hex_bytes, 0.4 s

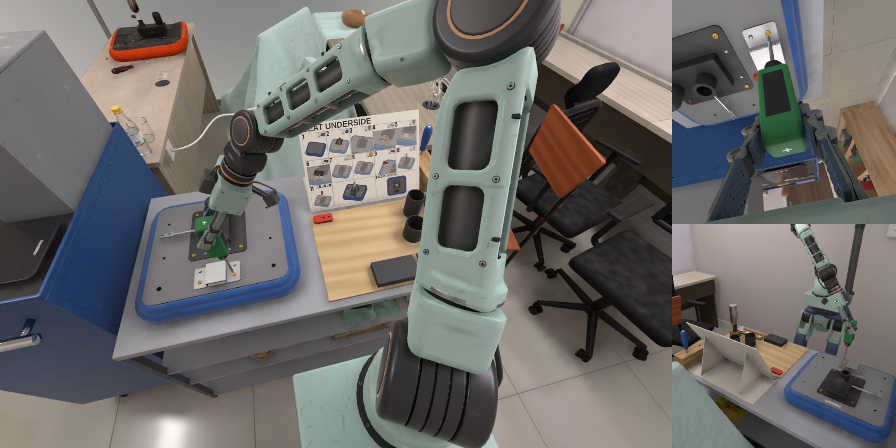R -288 501 376, -56 82 -13, 24 1 -97, 41. Base. Camera 774, 0 78 62, 100 0 0

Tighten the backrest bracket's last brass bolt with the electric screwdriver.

821805828800800800C56800800800
